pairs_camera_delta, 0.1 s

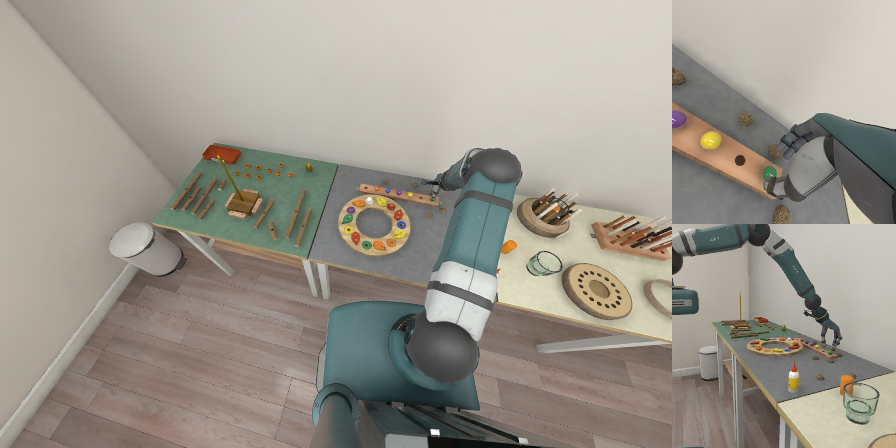R 439 -140 1039, 0 53 85, 40 -78 49, 38, tips 15 20 124, 24 73 126, 6 73 125. Base. Camera 873, 0 -53 -85

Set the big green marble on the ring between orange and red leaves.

position x=+9 y=+3 z=+3 rotation rx=+0.3 ry=+0.8 rz=+0.3 grip=+1 thumb thumb_x=+0 thumb_y=+0 thumb_z=+1 index index_x=+0 index_y=+0 index_z=+0 middle middle_x=+0 middle_y=+0 middle_z=+0 | base forward=+0 left=+0 turn_left=+0.0
